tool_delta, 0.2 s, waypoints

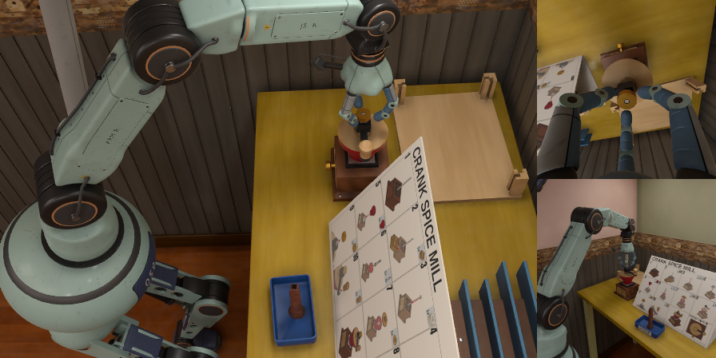R 111 916 811, -1 100 0, 72 1 70, 39, tips 0 -27 146, 24 14 147, -24 14 147. Base. Camera 1925, -7 81 58, 100 8 0

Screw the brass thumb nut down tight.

R500500500499500448501t500500500i501500500m500500500
